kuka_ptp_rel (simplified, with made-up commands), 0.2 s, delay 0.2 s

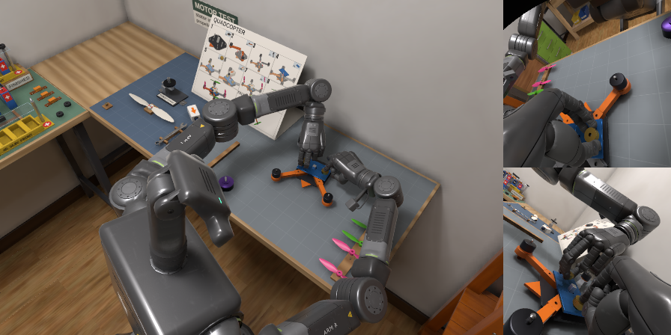R joints 78 4 -55 47 119 -60 -71, 608 127 46, 0 61 -79, -1 79 61, 0, tips 21 44 80, 17 51 125, 6 43 74, -10 40 66, -22 39 60. L joints 101 24 -89 40 125 -108 -111, 576 201 45, 0 -2 -100, 68 73 -2, 16, tips 16 -29 125, 24 -59 126, 7 -61 125, -10 -42 59, -22 -40 54. Torso joints 189. Base. Camera -11 -362 935, 37 54 -76, 82 -57 0

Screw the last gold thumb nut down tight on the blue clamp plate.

R: PTP_REL {A1 0.10, A2 0.16, A3 -0.07, A4 0.51, A5 -0.11, A6 0.17, A7 0.39}
L: PTP_REL {A1 0.64, A2 9.50, A3 -0.64, A4 14.60, A5 2.42, A6 15.54, A7 21.36}
L: GRIP(24.8)
L: SET_thumb({thumb_x 0.3, thumb_y 3.0, thumb_z 0.2})
L: SET_index({index_x 0.0, index_y -4.2, index_z -0.1})
L: SET_middle({middle_x 0.0, middle_y -2.4, middle_z 0.0})
SET_torso({t1 -1.0})
